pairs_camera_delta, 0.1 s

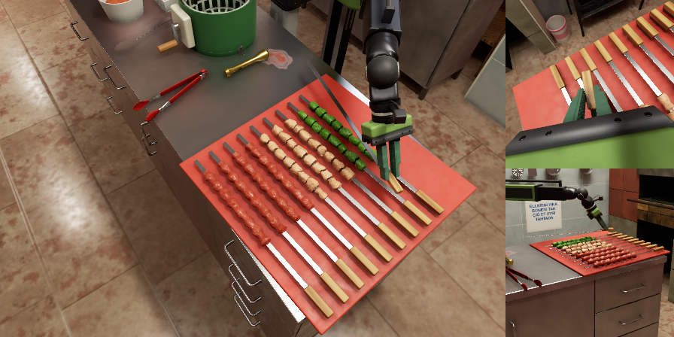R 347 11 939, 21 90 39, -93 30 -19, 19. Camera 888, -1 -55 -83

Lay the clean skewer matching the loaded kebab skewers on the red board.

position x=+72 y=+0 z=-1 rotation rx=+0.4 ry=-5.0 rz=-7.5 grip=-19
